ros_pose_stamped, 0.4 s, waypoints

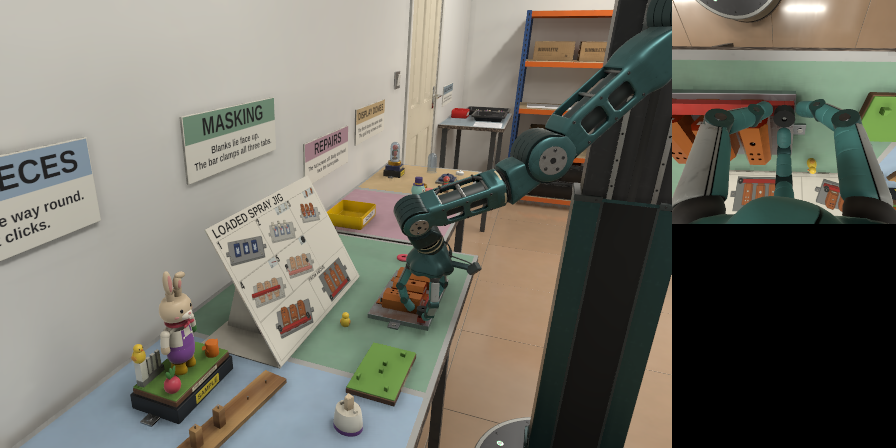R 237 -397 47, -1 -7 -100, 87 -49 2, 33, tips 0 -25 152, 22 13 153, -22 13 153. Base. Camera 1179 -212 601, -86 -36 -36, -39 92 0
pose: {position: {x: 0.2373, y: -0.3967, z: 0.0468}, orientation: {x: 0.862, y: 0.505, z: -0.022, w: 0.027}}
gripper: {position: 0.0334}
thumb: {thumb_x: 0.0000, thumb_y: -0.0246, thumb_z: 0.1524}
index: {index_x: 0.0218, index_y: 0.0126, index_z: 0.1527}
middle: {middle_x: -0.0219, middle_y: 0.0126, middle_z: 0.1529}
base: {forward: 0.0000, left: 0.0000, turn_left: 0.000}

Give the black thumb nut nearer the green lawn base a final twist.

pose: {position: {x: 0.2373, y: -0.3965, z: 0.0468}, orientation: {x: 0.862, y: 0.505, z: -0.022, w: 0.027}}
gripper: {position: 0.0087}
thumb: {thumb_x: 0.0000, thumb_y: -0.0175, thumb_z: 0.1521}
index: {index_x: 0.0143, index_y: 0.0084, index_z: 0.1515}
middle: {middle_x: -0.0133, middle_y: 0.0081, middle_z: 0.1516}
